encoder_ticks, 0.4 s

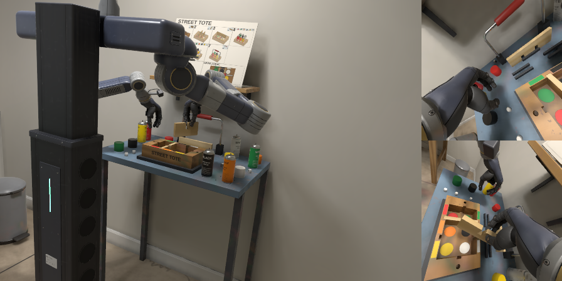R joints 39 69 -74 96 78 -71 -12, 488 -59 176, 0 0 -100, 45 89 0, 6, tips 15 37 124, 25 58 125, 6 59 125, -10 43 55, -22 42 51. L joints 46 57 -80 107 31 -84 50, 509 152 124, 0 0 -100, -100 0 0, 26, tips 15 -26 124, 24 -67 125, 7 -67 126, -10 -41 66, -21 -40 60. Torso joints 598. Base. Camera -727 -706 460, 88 39 -25, 43 -90 11
2494,2835,1210,3146,2935,1239,1906,6,15,37,124,25,58,125,6,59,125,-10,43,55,-22,42,51,2575,2693,1142,3271,2399,1089,2617,26,15,-26,124,24,-67,125,7,-67,126,-10,-41,66,-21,-40,60,598,0,0,2048

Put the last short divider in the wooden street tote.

2480,2821,1204,3101,3041,1210,1682,0,18,61,114,22,44,120,5,48,120,-10,44,55,-21,42,51,2576,2690,1139,3270,2396,1092,2617,27,15,-26,124,24,-68,125,7,-68,126,-10,-40,65,-21,-39,59,600,0,0,2048
